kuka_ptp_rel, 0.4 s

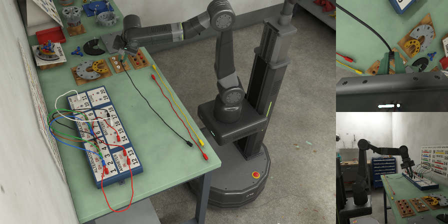R joints 18 19 75 -14 69 -69, 518 -266 161, 21 -31 -93, 77 -53 35, 11. Torso joints 275. Base. Camera 826 958 1146, -27 -62 -74, -91 42 -1

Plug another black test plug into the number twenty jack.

PTP_REL {A1 1.51, A2 2.67, A3 -8.18, A4 13.68, A5 -1.42, A6 14.08}
GRIP(0.0)
